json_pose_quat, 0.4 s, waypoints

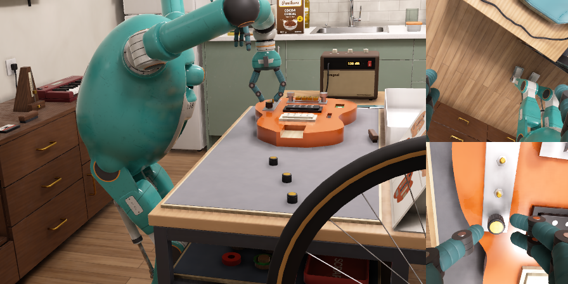R 407 -69 953, 5 -2 -100, 100 1 5, 29, tips 0 -23 145, 12 22 147, -12 23 147. L 289 452 1055, 0 0 -100, 34 -94 0, 126, tips 0 75 145, 12 -74 147, -12 -74 147. Base. Camera 468 -1771 1324, -14 95 -29, 99 13 -4
{"right": {"position": [0.407, -0.069, 0.953], "rotation": [0.027, 0.704, 0.709, 0.011], "gripper": 0.029, "thumb": [0.000, -0.023, 0.145], "index": [0.012, 0.022, 0.147], "middle": [-0.012, 0.023, 0.147]}, "left": {"position": [0.289, 0.452, 1.055], "rotation": [0.001, 0.985, 0.175, 0.001], "gripper": 0.126, "thumb": [0.000, 0.075, 0.145], "index": [0.012, -0.074, 0.147], "middle": [-0.012, -0.074, 0.147]}, "base": [0.000, 0.000, 0.000]}

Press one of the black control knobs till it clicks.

{"right": {"position": [0.430, -0.070, 0.954], "rotation": [0.027, 0.704, 0.710, 0.010], "thumb": [0.000, -0.024, 0.145], "index": [0.012, 0.023, 0.147], "middle": [-0.012, 0.024, 0.147]}, "left": {"rotation": [0.001, 0.985, 0.174, 0.001]}, "base": [0.000, 0.000, 0.001]}
